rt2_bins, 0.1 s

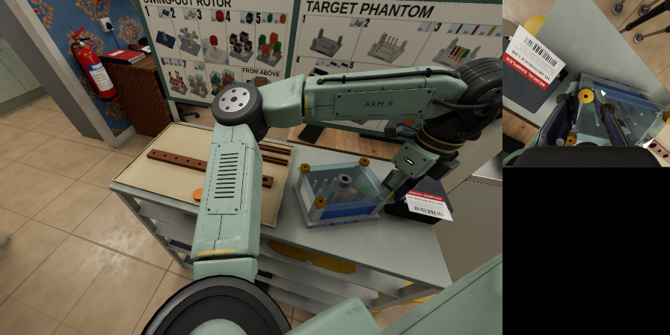R 349 -437 976, 0 0 -100, -3 100 0, 24. Base. Head -23 47. Camera 230 -31 1347, 63 -27 -73, -39 -92 0

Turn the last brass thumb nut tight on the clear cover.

0 128 128 128 128 128 86 235 128 128 128 128 128
